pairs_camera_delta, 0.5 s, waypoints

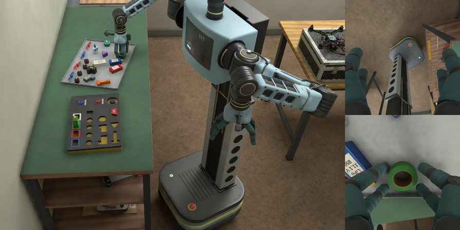R -275 -338 2020, -3 72 70, 15 -68 71, 45, tips 18 -30 131, 19 31 132, -19 30 131, -19 -30 131. L 196 64 1197, -3 72 70, -99 -12 9, 112, tips 19 66 131, 19 -66 131, -19 -66 131, -19 66 131. Base. Camera 2046, 3 -72 -70

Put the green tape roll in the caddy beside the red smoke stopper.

R: position x=+0 y=+1 z=+1 rotation rx=-0.1 ry=+0.0 rz=+0.0 grip=-16 thumb thumb_x=+0 thumb_y=+7 thumb_z=+0 index index_x=+0 index_y=-9 index_z=-1 middle middle_x=+0 middle_y=-8 middle_z=+0 ring ring_x=+0 ring_y=+8 ring_z=+0 | L: position x=+0 y=+0 z=+0
